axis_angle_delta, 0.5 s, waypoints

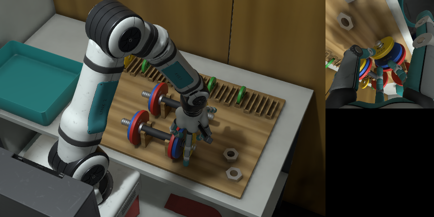R 457 -119 145, 17 12 -98, -1 99 12, 43, tips 0 -30 147, 106 -34 135, 18 24 146, -17 24 146, -108 -35 133. Base. Camera -482 -537 1354, 60 33 -73, 45 -89 -3

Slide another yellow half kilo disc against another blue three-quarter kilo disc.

position: -0.1 0.9 1.3; rotation: 0.95 0.07 -0.31 1.6; gripper: 7.5; thumb: 0.0 -1.6 0.0; index: 0.7 -0.2 -0.6; middle: 0.9 1.3 0.0; ring: -1.0 1.3 0.0; little: -0.5 -0.1 -0.4
base: 0.0 0.0 0.0
